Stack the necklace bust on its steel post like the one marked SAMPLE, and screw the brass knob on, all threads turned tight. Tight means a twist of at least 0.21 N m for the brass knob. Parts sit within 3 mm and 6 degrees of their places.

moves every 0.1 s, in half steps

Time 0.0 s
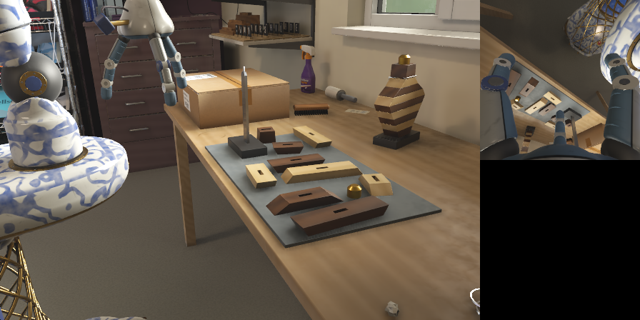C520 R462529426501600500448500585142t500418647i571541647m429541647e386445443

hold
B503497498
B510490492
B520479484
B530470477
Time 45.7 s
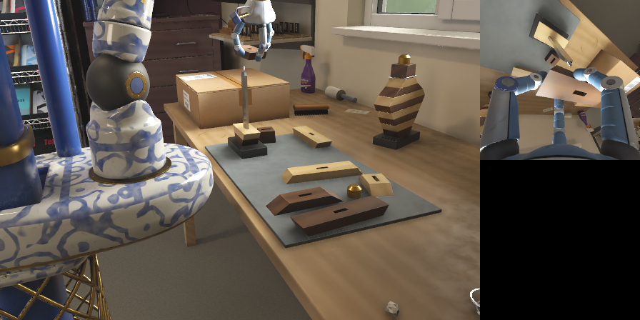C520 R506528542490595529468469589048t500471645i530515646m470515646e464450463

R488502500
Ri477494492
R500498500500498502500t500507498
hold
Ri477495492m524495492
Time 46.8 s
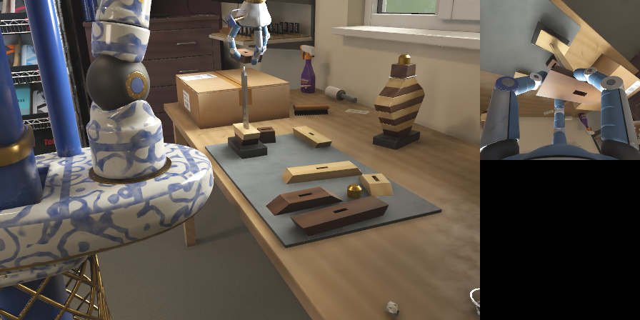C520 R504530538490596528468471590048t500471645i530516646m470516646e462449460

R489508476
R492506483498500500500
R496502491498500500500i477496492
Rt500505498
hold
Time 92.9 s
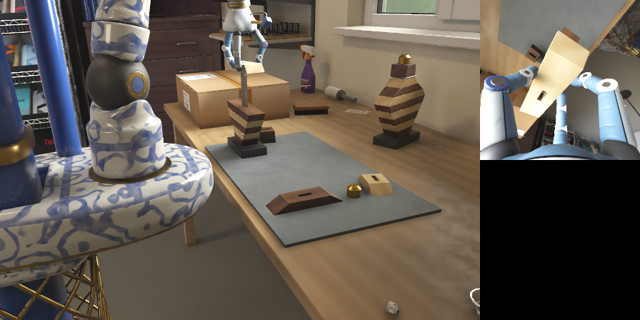C520 R499536536502599510406505466046t500455647i519515643m481515644e460449462

R500518500
R500514500
R500508500
Ri491491495m508491495
hold
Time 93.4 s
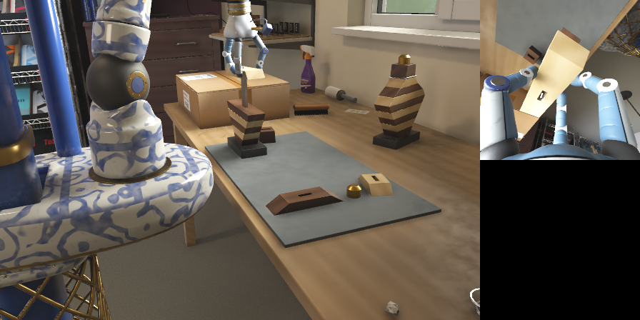C520 R499539536502600510406505466046t500455647i519515643m481515644e461450463

hold
hold
hold
hold
R500512498i494488496
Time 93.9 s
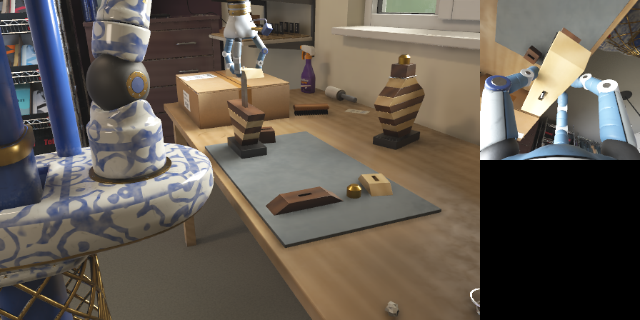C520 R499539536502600510406505466045t500456646i517517643m482516643e461450463

R500528498
R500542498502500502500
R500550498505500503500
R500554498507500503500i493489496m506490496
R500556498507500503500
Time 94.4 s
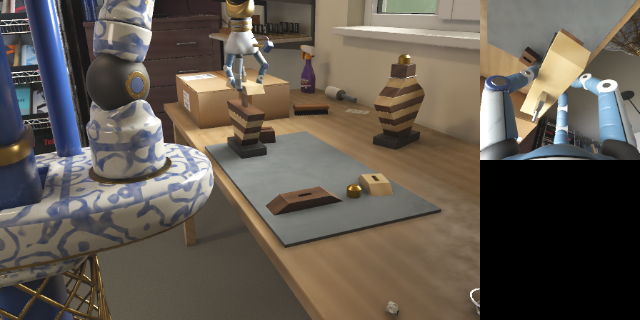C520 R499551536500599513406505467045t500456646i517516643m483516643e463451465

R498550498506500501500
R500546498504500501500
R500534498
R500524498
R498512500
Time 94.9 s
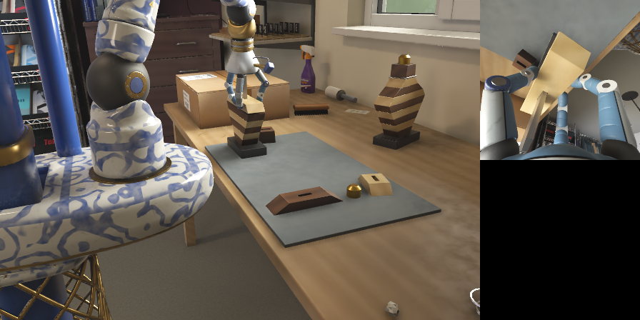C520 R499562536499599515406505467045t500456646i516517643m483516643e467453468

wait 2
Rt500516497i495493497m505493497
R500500498t500505499i498497499m502497499
Rt500499500i501500500m499500500
Rt500499500i502500500m499500500
Rt500499500i502501500m498501500
Rt500498500i503501500m497501500
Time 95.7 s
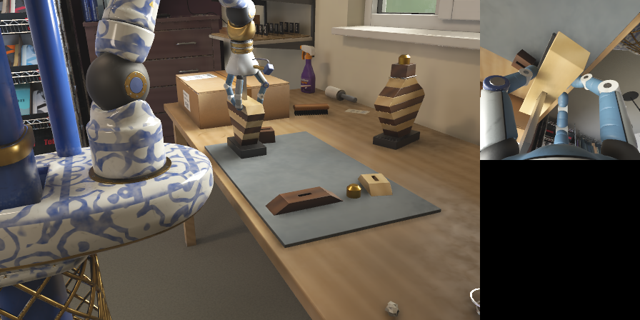C520 R499562535500599516406505467049t500453647i518518643m482518643e467453468

Rt500495500i509503501m491503501
Rt500488500i522508503m479508503
Rt500490500i522507503m479508503
Rt500496500i517505502m483506502
Rt500502500i509502501m491502501
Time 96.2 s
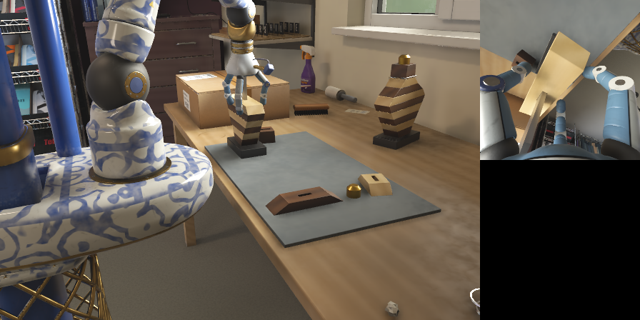C520 R499562535499599516406505467086t500443647i540525646m459525646e467453468

Rt500504500
R500496500t500504500i503500500
R501482496t500504500m499500500
R505466487i501500500
R515456462498504500500
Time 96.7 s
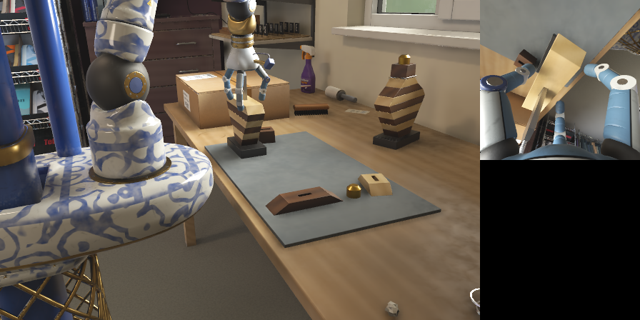C520 R500557533500599516406505467086t500449647i544525646m456525647e466452466

R524454438498514500500
R533476412496534501500
R539504392494556501500
R542528387492568502500
R540542389490572502500
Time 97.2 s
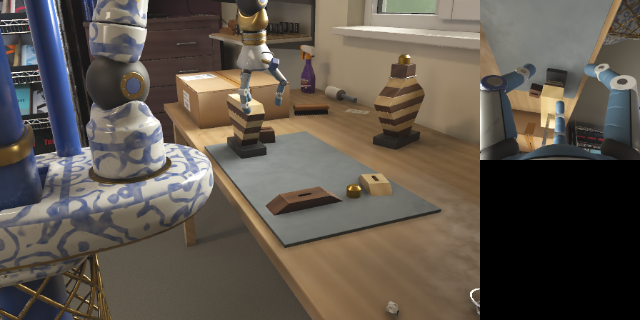C520 R510557507504599511401503510086t500449647i544525647m456525647e461447454

R541552391491574504500
R539558392493576504500
R539560394493574504500e527510511
R539560394493574506500e536514517
R540560396495574505500
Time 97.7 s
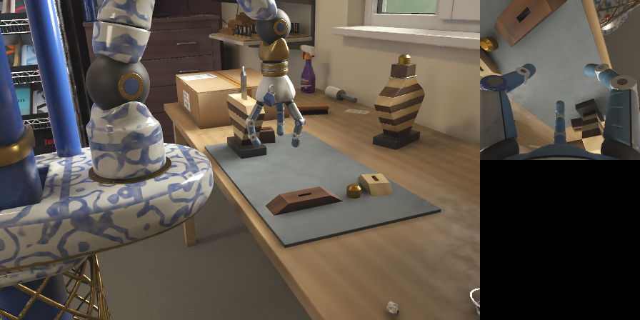C520 R521573479503600503430500572086t500449647i544525647m456525647e467449455

R540560396495572505500
R535554403497560505500
R532548416496544503500
R524534438498524502500
R514522460498510500500
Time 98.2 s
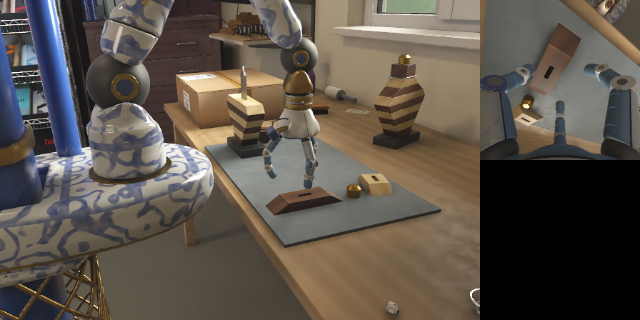C520 R529585457500600500465499594086t500449647i544525647m456525647e482455454

R506510480
hold
hold
hold
hold
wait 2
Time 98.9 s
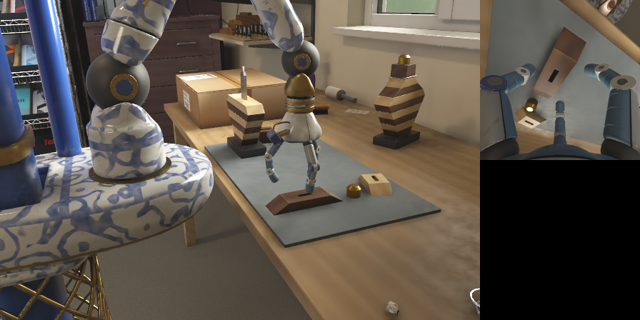C520 R529586455500600500466500594086t500449647i544525647m456525647e484456454

R500516502
R501532506
R501540504
R500538502
R500532500502500500500
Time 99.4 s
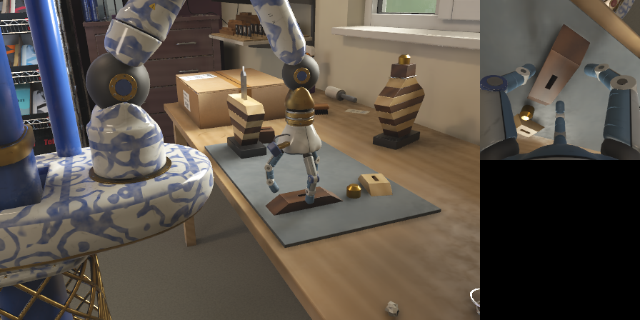C520 R530594456500600499466501594086t500449647i544525647m456525646e490460456

R500524500
hold
R498502500
hold
hold
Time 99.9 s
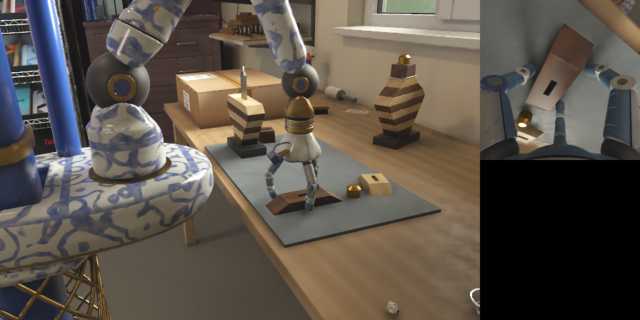C520 R530597456500600500465500594086t500449647i544525647m456525647e492462455

Rt500503500i497499500m502498500
Rt500505500i496498500m504497500
Rt500505500i496497500
Rt500505500i496497500m505498500
Rt500505500i496497500m504498500
Rt500505500i496498500m504498500
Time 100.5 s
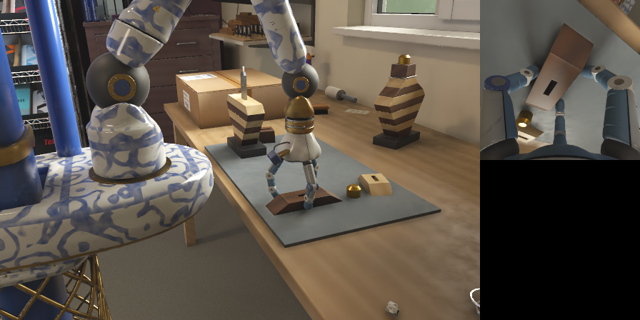C520 R530597456500600500465500594074t500455647i539522647m461522647e492462455

Rt500499500i496498500m504498500
Rt500498500i496498500m504498500
Ri496497500m504497500
Ri496497500m504497500
Ri496497500m504497500
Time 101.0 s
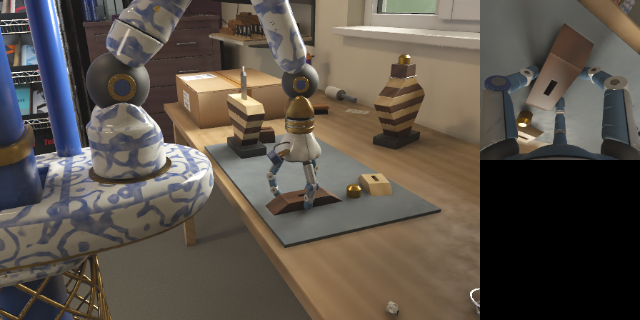C520 R530597456500600500465500594066t500455647i534520647m466520647e492462455

Ri495497500m504497500
Rm504497500
Ri500500499m505497500
Ri501501500m505497500
Rm505497500
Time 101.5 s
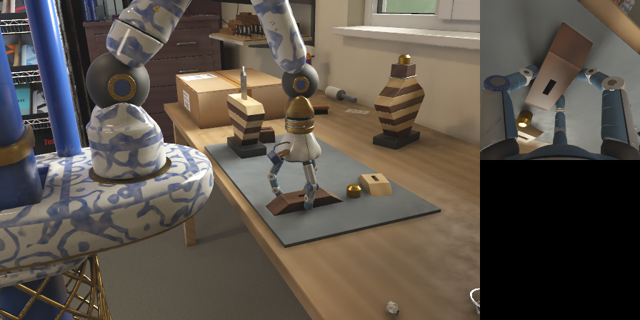C520 R530597456500600500465500594061t500454647i531518646m471517647e492462455

Rm505496500
Rt500504499i496498499m504497498
Rt500511498i488493496m511492495
Rt500518497i481488493m517488492
R500498500t500519496i482488493m518487491
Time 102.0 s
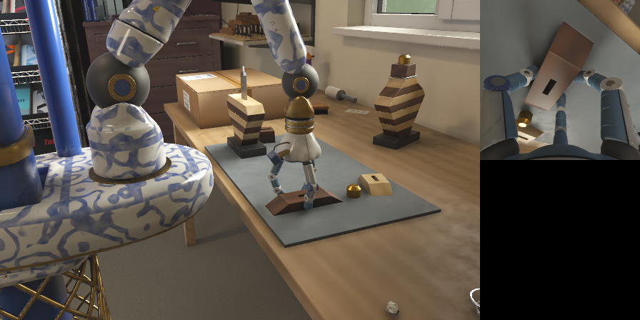C520 R530597456500600500465500594051t500455646i524516645m478516645e492462455

R500484500t500521495i488489495m515486492
R500466500i490490496m513487493
R497446505500496500500t500520496i493490496m509487495e456472503
R495430513500490500500
R485414534500478500500i494489496m507486495
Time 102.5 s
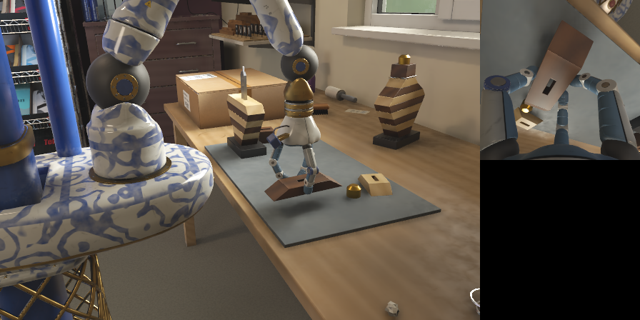C520 R529586458500600501462500593044t500455646i517515643m485515644e483456455

R476406550500466500500
R469408566500456500500m506485495
R468412572500452500500
R466414574500450500500
R464414575500450502500i495488496m506484494
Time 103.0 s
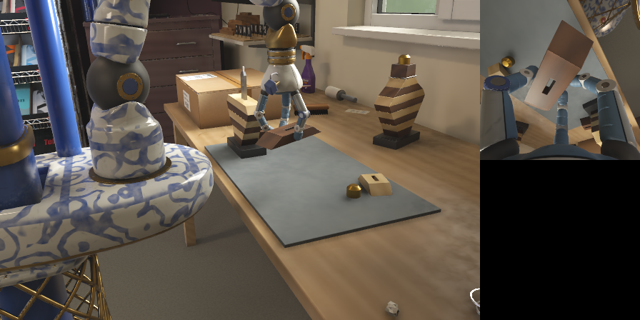C520 R521561474501600500430501571044t500454647i517514643m485515644e463447449

R464414575500450502500
R465414577500450502500
R463416579502450502500
R462422581502450502500i496488496m505484494
R461430588502450502500
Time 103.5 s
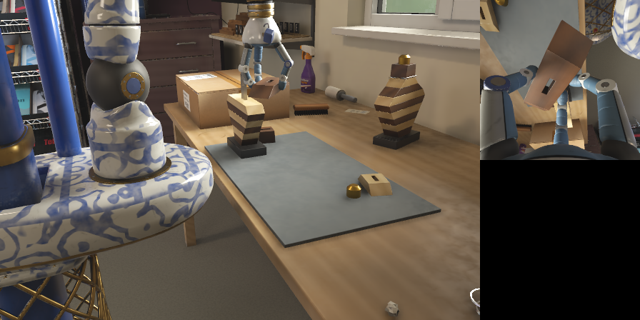C520 R510539495501600501405500532044t500454647i517514643m485514644e453445445

R458440592502452502500
R453452600502452502500i497488497m504484495
R452464602502450500500
R451478606502450500500
R451490606502454502500
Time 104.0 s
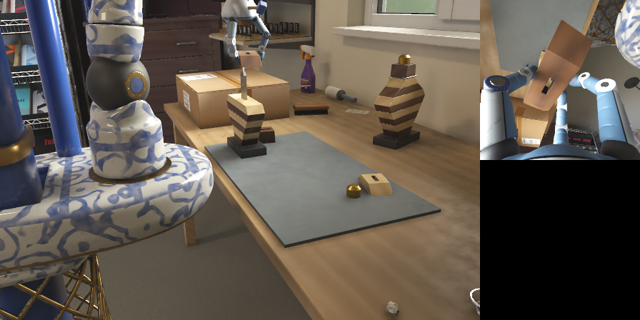C520 R497527522500600502401501486044t500453647i517513643m485514644e455446454

R451502600500464502500i498488497m503484496
R457510589502476502500
R469510566502488500500e505516546
R480508543502496500500t500522495i499488497m502483495e498512531
R490504520
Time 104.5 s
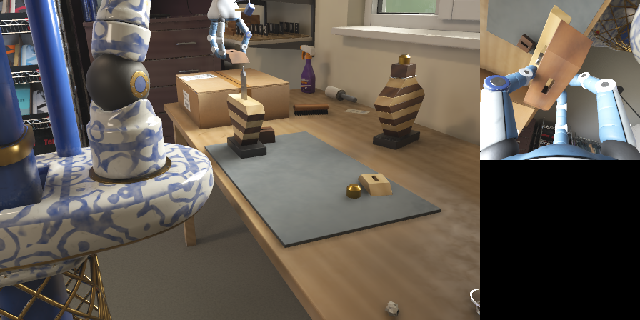C520 R487528542499600501406500466044t500453647i517513644m484513644e459451467

hold
R500498500
hold
Ri500487497m502484496
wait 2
R512500498500500498500
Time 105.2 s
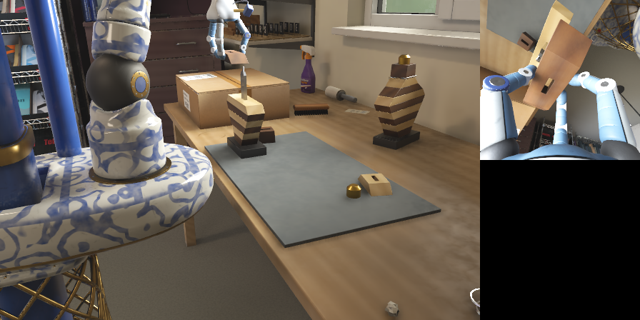C520 R487529543499600502406500467044t500453647i518512643m484513644e459451467

R522502497501500496500
R532504495501500496500
R534504495499502494500
R528504496499502494500
R520502498
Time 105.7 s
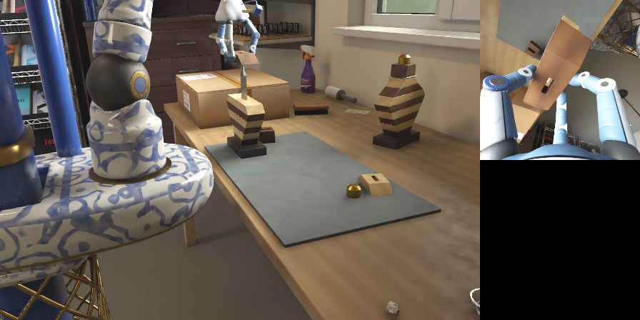C520 R494530542503600502406504467044t500453647i518512643m484513644e460452468

R510500498502500498500
R502502500
R498508500
R500514500
R500518500
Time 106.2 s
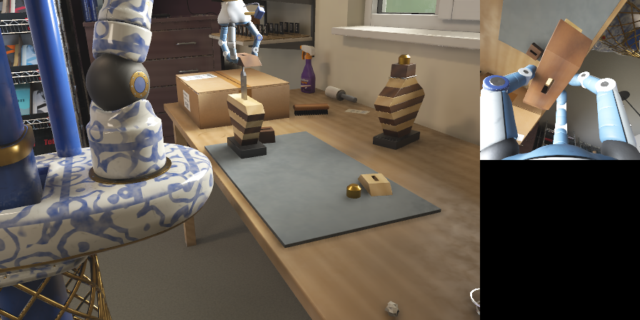C520 R495532542504600502406505467044t500453647i518512643m484513644e460452468

R500520500
R500520498
R500518498
R500516500
R500516500
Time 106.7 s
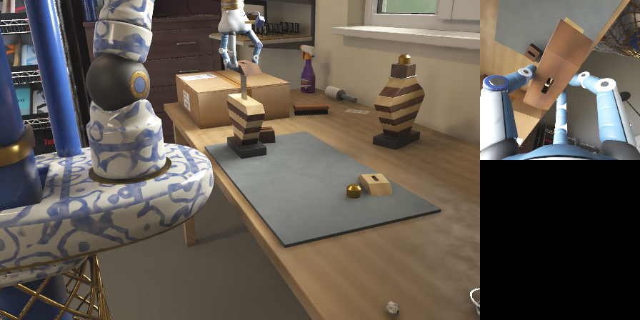C520 R495537542504600502406505467044t500453647i518512643m484513644e461452469

R500510500
hold
hold
hold
hold
R500508500
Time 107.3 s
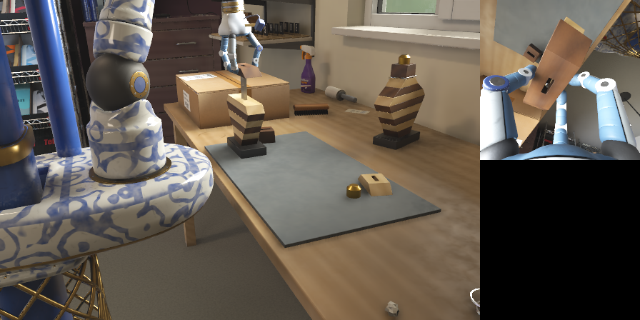C520 R495538542505600502406505467044t500453647i518512643m484513644e461453470

R502520500
R502532500
R502540498
R499544496
R499546496
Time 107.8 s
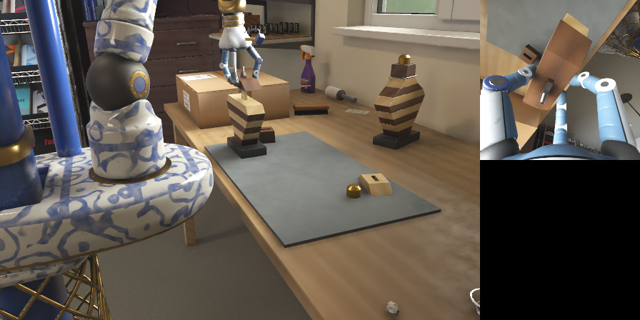C520 R495548543504600502406505467044t500452647i518512643m484513644e463454472

R502542498
R502536498
R502528498
R502520498
R502510498
